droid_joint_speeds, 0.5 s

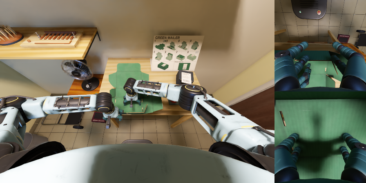R joints 59 4 -92 70 62 -76 -21, 427 38 875, 0 0 -100, -1 100 0, 99, tips 19 -58 131, 19 58 131, -19 58 130, -19 -58 131. L joints 56 53 -93 131 54 -81 -8, 294 145 938, 0 -1 -100, -1 100 -1, 54, tips 19 35 131, 19 -35 131, -19 -35 131, -19 35 131. Torso joints 837. Base. Head 0 58. Camera 120 1 1523, 53 0 -85, 0 -100 0

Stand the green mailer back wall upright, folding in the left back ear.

[0.00, 0.00, 0.00, -0.01, 0.00, 0.00, 0.00, 0.10, 0.000, 0.000, -0.003, 0.000, 0.002, -0.001, 0.000, -0.001, 0.002, 0.000, 0.000, 0.000, 0.22, 0.10, 0.29, -0.56, 0.55, 0.09, -0.83, 0.51, 0.000, 0.000, 0.000, 0.000, 0.000, 0.000, 0.000, 0.000, 0.000, 0.000, 0.000, 0.000, 0.000, 0.000, 0.000, 0.000, 0.00, 0.00]
